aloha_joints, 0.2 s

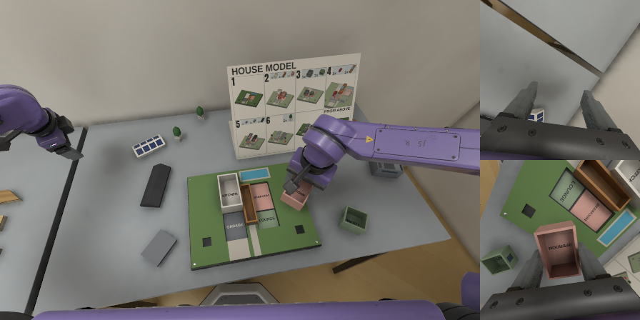R joints 107 56 68 129 62 91 -101, 399 -170 913, 6 1 -100, 57 82 5, 59. L joints 139 71 30 98 -74 -72 -17, 545 482 933, 31 16 -94, 81 46 35, 76. Torso joints 729. Base. Head -1 55. Camera 122 -2 1434, 57 -1 -82, -3 -100 0
[2.419, 1.244, 0.515, 1.703, -1.288, -1.255, -0.304, 0.81, 1.867, 0.985, 1.193, 2.253, 1.085, 1.596, -1.758, 0.63, 0.729, 0.000, 0.000, 0.000, -0.025, 0.959]

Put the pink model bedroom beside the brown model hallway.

[2.419, 1.245, 0.515, 1.703, -1.287, -1.255, -0.305, 0.81, 1.849, 0.877, 1.204, 2.193, 1.125, 1.573, -1.918, 0.53, 0.729, 0.000, 0.000, 0.000, -0.026, 0.959]
